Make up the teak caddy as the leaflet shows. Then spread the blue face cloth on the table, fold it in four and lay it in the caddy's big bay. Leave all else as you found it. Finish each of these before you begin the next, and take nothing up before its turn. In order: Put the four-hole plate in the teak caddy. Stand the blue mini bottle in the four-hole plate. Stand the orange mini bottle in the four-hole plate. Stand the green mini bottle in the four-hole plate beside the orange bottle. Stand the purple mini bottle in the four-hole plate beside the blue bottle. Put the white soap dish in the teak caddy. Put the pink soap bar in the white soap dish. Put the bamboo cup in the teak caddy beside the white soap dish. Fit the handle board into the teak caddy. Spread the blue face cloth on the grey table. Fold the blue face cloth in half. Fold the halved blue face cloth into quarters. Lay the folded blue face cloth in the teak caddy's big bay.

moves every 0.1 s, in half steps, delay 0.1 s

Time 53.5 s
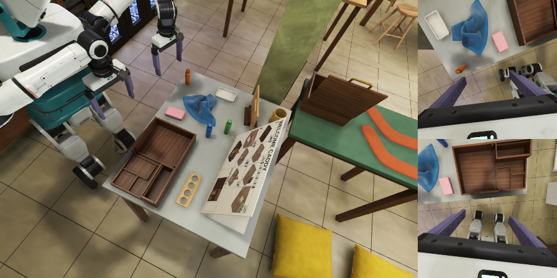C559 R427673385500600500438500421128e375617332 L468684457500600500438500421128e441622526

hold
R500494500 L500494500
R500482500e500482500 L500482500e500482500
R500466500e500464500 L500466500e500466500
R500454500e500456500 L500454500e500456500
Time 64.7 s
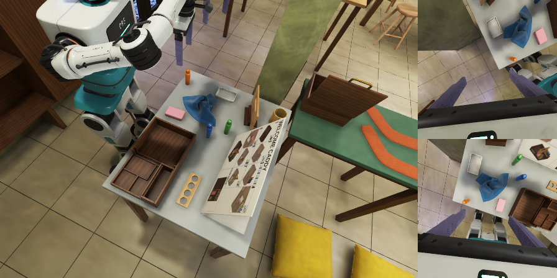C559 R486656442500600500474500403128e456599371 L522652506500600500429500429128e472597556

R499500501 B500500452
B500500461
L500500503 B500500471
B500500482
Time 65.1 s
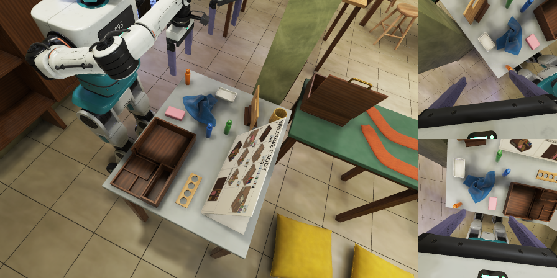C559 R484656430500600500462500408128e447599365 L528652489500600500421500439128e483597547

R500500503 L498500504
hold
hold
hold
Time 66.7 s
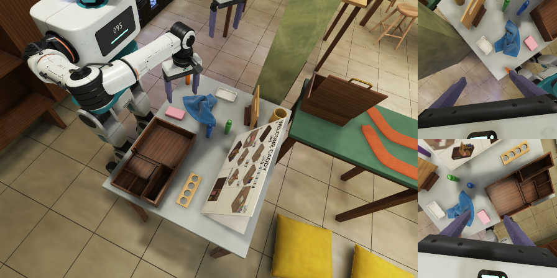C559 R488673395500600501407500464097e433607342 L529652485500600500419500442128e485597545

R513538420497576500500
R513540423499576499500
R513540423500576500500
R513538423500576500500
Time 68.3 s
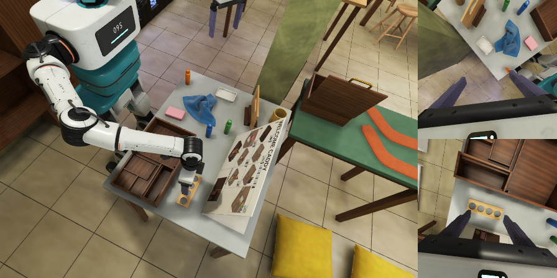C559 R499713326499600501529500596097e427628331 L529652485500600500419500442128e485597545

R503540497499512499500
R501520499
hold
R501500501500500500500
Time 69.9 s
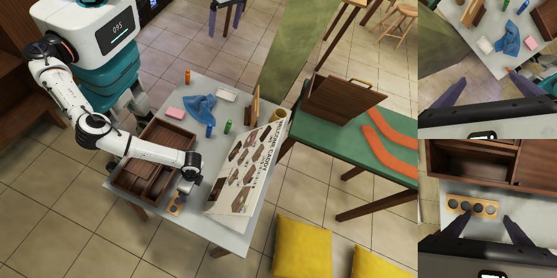C559 R500732325500600499541501591097e430638334 L528652486500600500419500442128e485597545

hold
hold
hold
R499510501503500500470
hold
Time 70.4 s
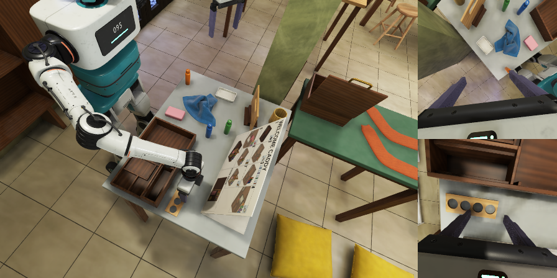C559 R500732325500600498541502591097e431638334 L528652486500600500419500442128e485597545

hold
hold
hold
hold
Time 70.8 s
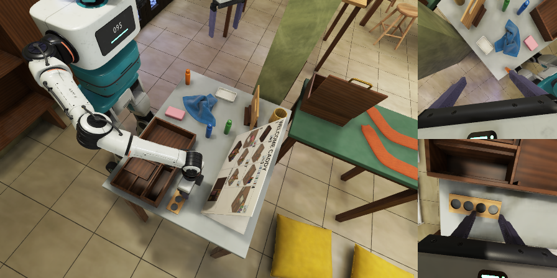C559 R500732325500600499541501591067e431638335 L528652486500600500419500442128e485597545

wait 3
R496494498501500499530
R492476494
R485452487e477464478
R475442482e470458473
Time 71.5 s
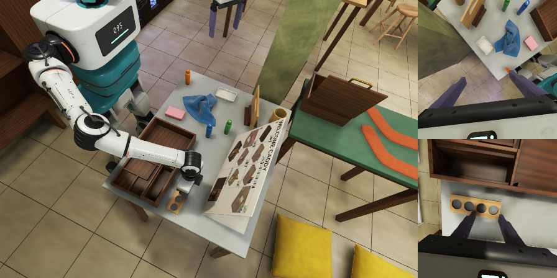C559 R499728324500600499541501591086e428634332 L529652485500600500419500442128e485597545

R470448479501502501500
R470462476
R477486481
R482508487
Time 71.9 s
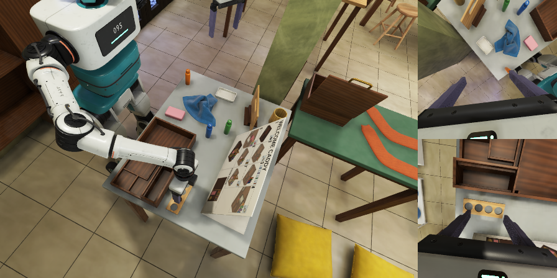C559 R493718319500600499542501591097e421629327 L529652485500600500419500442128e485597545

R489522494
R496524498
R500514500
R501504499
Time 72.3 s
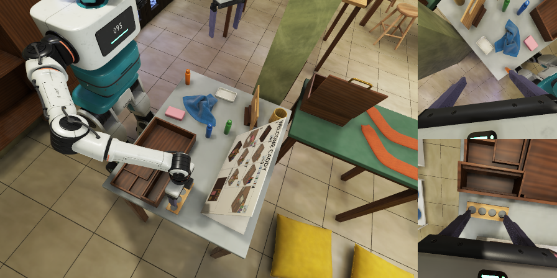C559 R491722318500600500542501591097e420630327 L529652485500600500419500442128e485597545

hold
hold
hold
R500516500501500499500
R500532500
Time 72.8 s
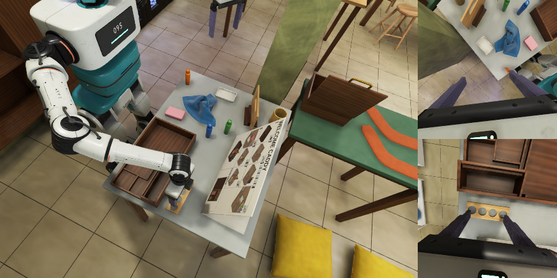C559 R491722318500600500542501591097e420631327 L529652485500600500419500442128e485597545

R500540500
R503538500
R500530500
R500522500
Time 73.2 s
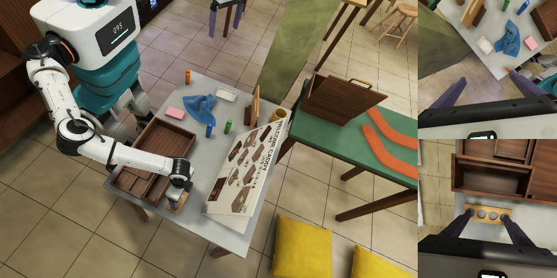C559 R491731318500600500542500591097e422636328 L529652485500600500419500442128e485597545

hold
hold
R500500500
hold
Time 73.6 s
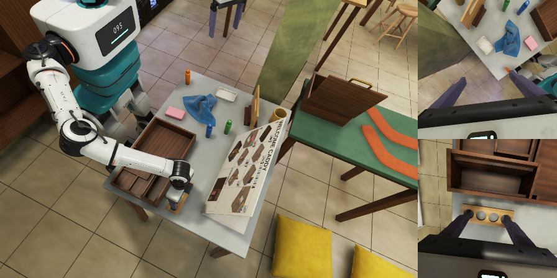C559 R491733318500600500542500591097e422637328 L529652485500600500419500442128e485597545

R500500500500502500470
hold
hold
hold
hold
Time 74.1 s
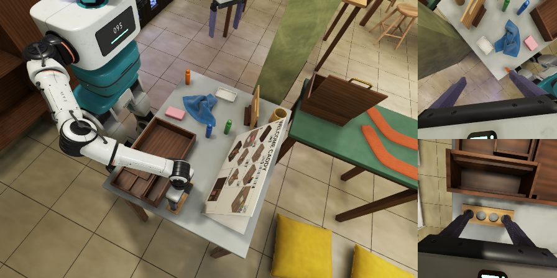C559 R491733318500600500542500591097e422637328 L529652485500600500419500442128e485597545

hold
hold
hold
R500482500
R499460501
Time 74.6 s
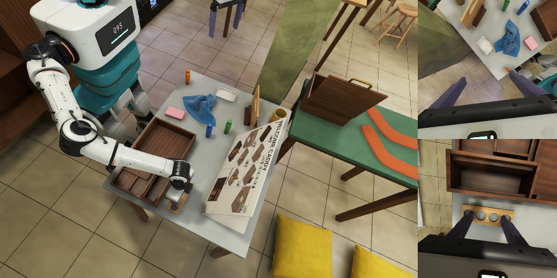C559 R491733318500600500542500591077e422637328 L529652485500600500419500442128e485597545

R493436501
R483420505500498500500
R468412513
R451416518501498501500e446446477
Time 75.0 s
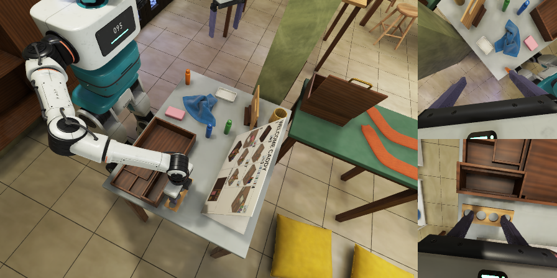C559 R489718319501600500542500591077e414627324 L529652485500600500419500442128e485597545

R437432523
R430452524
R436480522
R447506519
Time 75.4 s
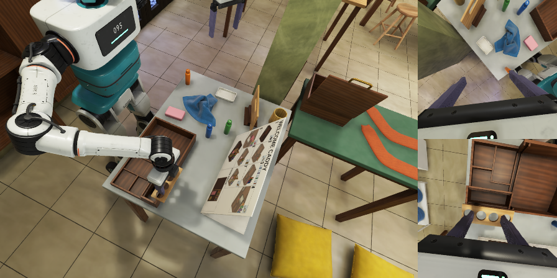C559 R477705324501600500541500591077e403620320 L529652485500600500419500442128e485597545

R466534513
R480550508
R490546504
R496534501500498500500
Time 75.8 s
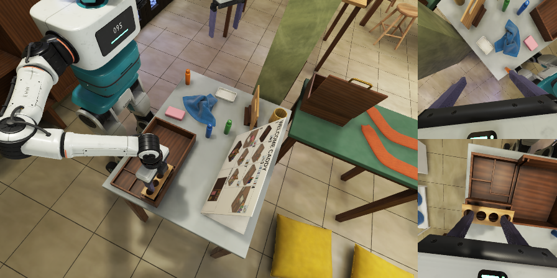C559 R468712327500600500541500591077e397623318 L529652485500600500419500442128e485597545

R500518500
hold
hold
hold
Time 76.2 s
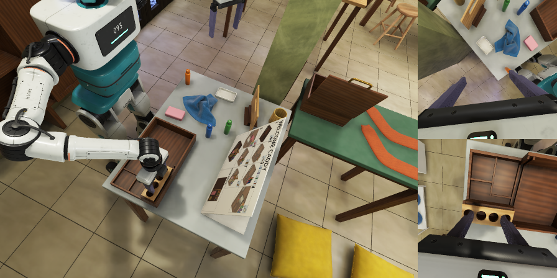C559 R468715327500600500540500592077e397624318 L529652485500600500419500442128e485597545

hold
R501500501503500503500
R504500504507502507500
R504504507508502509500
R503506506508500509500
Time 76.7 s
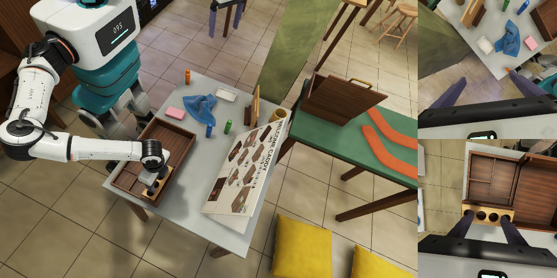C559 R468715328496600504541498591077e400624318 L529652485500600500419500442128e485597545

R500508503
R499508501501500501500
R499508499
R502504496
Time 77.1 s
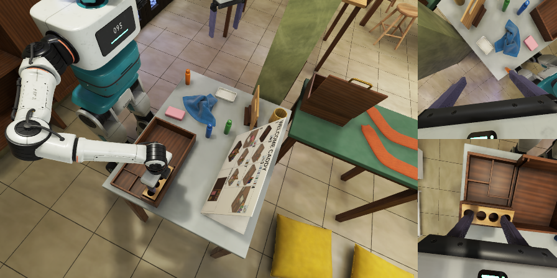C559 R468717328494600507541497591077e402625319 L529652485500600500419500442128e485597545

R502502493
R502500493
R502502496499500499500
R502504496495500494500
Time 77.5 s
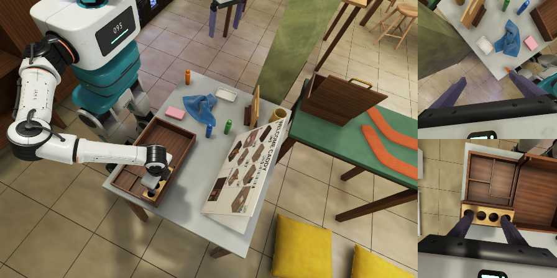C559 R469717327494600507541497591077e402626319 L529652485500600500419500442128e485597545

R502508496492500491500
R501510499490500490500
R501510499493500493500
R500510500497500497500
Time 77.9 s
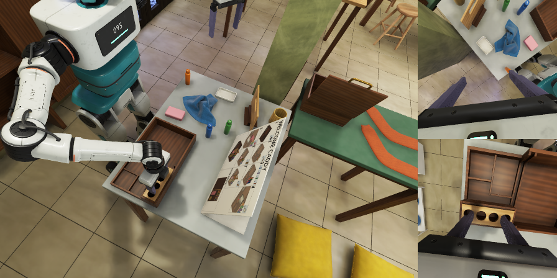C559 R469719327500600500541500591077e399626318 L529652485500600500419500442128e485597545

R500508503
hold
hold
R500500500
hold
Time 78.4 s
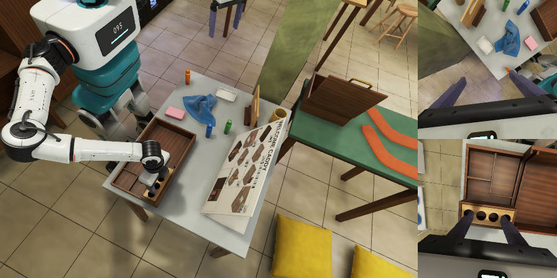C559 R469720327500600500541500591077e399626318 L529652485500600500419500442128e485597545

R500500500500500500516
hold
hold
hold
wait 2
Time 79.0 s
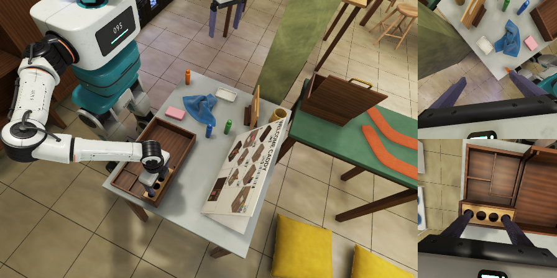C559 R469720327500600500541500591093e399626318 L529652485500600500419500442128e485597545

R500490500
R500472500e494484500
R507450507500498500500e496476501
R516432520500496500500e507474504
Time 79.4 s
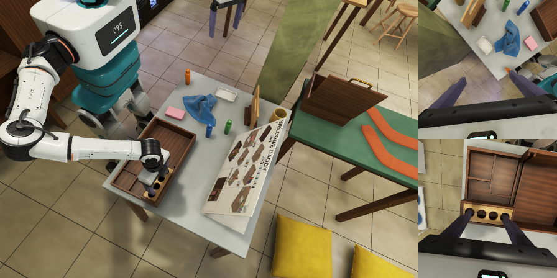C559 R469714328501600500541500591093e398623318 L529652485500600500419500442128e485597545

R531432542500494500500e527470511
R550446565500492500500
R564462583500490500500
R570470593501490501500
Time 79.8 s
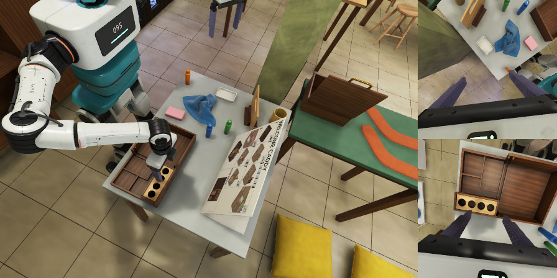C559 R479702341501600500535500594093e408617322 L529652485500600500419500442128e485597545

R573476596501488501500
R574476597500488500500
R573476599500488500500e583486562
R573476599500488500500e578488569
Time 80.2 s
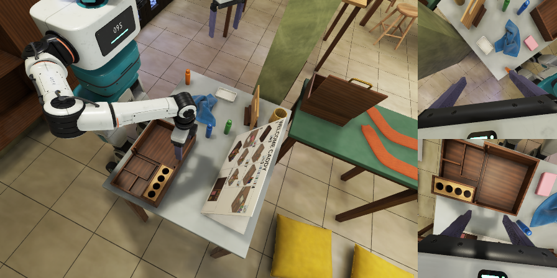C559 R494697360500600500528500596093e423616330 L529652485500600500419500442128e485597545

R573474596499488499500e577494576
R573476596500488500500e571496585
R570482590501490499500e563504586
R562494579500492497500
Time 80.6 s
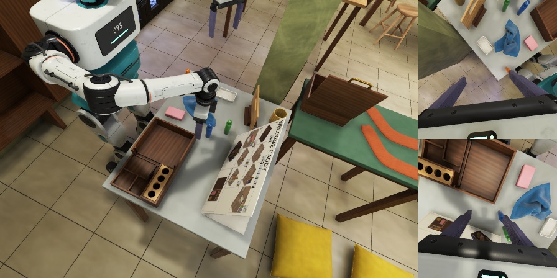C559 R512691384499600500518500598093e444614353 L529652485500600500419500442128e485597545

R547514563500494497500
R531538542501494499500
R518550522
R510546507
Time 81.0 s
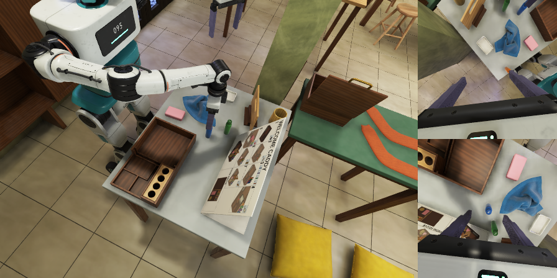C559 R519698394499600500514500599093e451621364 L529652485500600500419500442128e485597545

R504530502499500499500
R500512500
hold
hold
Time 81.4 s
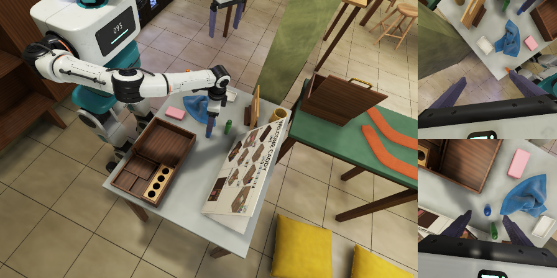C559 R520702394500600500514500599093e452623365 L529652485500600500419500442128e485597545

hold
hold
R501518499500498500467
R501536499
R500550500501500499500
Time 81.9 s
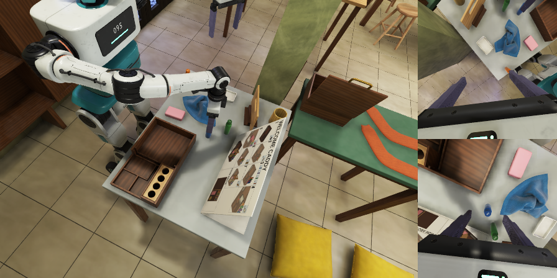C559 R520706394500600500513500599093e452625365 L529652485500600500419500442128e485597545

R500552500
R500546500
R501536501500500500500
R500528503
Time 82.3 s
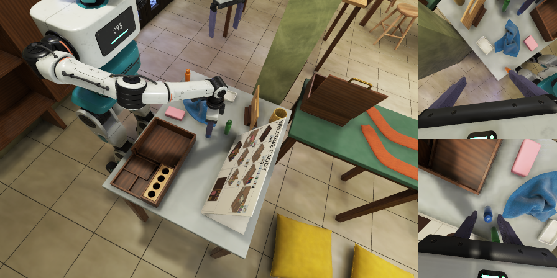C559 R520716394500600500514500599060e453630365 L529652485500600500419500442128e485597545

R500520500
R500510500
hold
R500500500
